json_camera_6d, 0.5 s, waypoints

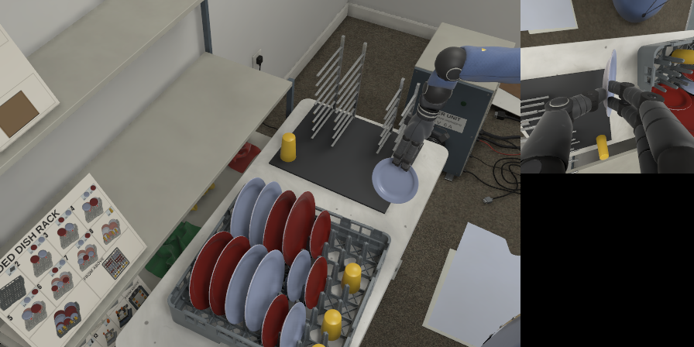R 443 -34 1692, -18 75 64, -62 42 -66, 0, tips 0 -11 174, 15 7 177, -15 8 177. Base. Camera 2219, -1 -66 -75
{"arm": {"position": [0.443, -0.034, 1.692], "rotation": [0.764, 0.515, -0.388, -0.620, 0.420, -0.663], "gripper": 0.000, "thumb": [0.000, -0.011, 0.174], "index": [0.015, 0.007, 0.177], "middle": [-0.015, 0.008, 0.177]}, "base": [0.000, 0.000, 0.000]}

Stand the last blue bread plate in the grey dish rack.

{"arm": {"position": [0.366, -0.005, 1.619], "rotation": [0.987, 0.123, -0.107, -0.163, 0.696, -0.700], "gripper": 0.000, "thumb": [0.000, 0.009, 0.165], "index": [0.015, -0.013, 0.166], "middle": [-0.015, -0.012, 0.167]}, "base": [0.000, 0.000, 0.001]}
